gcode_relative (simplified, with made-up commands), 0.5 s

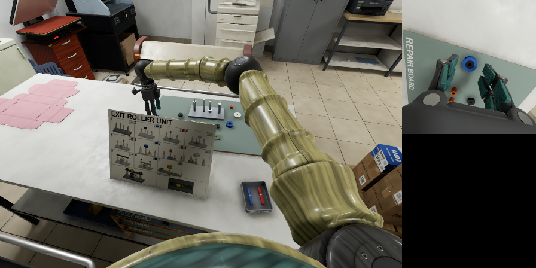R 967 -134 76, 0 0 -100, 84 -54 0, 55. Base. Head -24 46. Camera 124 -34 727, 64 -29 -72, -41 -91 0

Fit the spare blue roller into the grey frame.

G91 G1 X1.8 Y-2.3 Z-16.7 A0.0 B0.0 C0.0 S65.1
